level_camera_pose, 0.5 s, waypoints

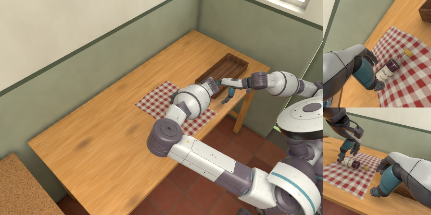R 335 1146 1039, -42 90 -12, -73 -26 64, 65, tips 22 15 154, 30 100 155, 6 100 155. L 114 1154 959, -24 94 -23, 72 1 -70, 74, tips 22 -11 153, 30 -105 155, 6 -105 155. Base. Camera 1246, 0 77 64, 100 0 0
R584786510458590488427474564065t500500500i500500500m500500500 L528788490476594477572501430074t500500500i500500500m500500500 B500500500

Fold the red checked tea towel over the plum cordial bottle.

R568791500499600501429499570065 L532791462498600500572502430074
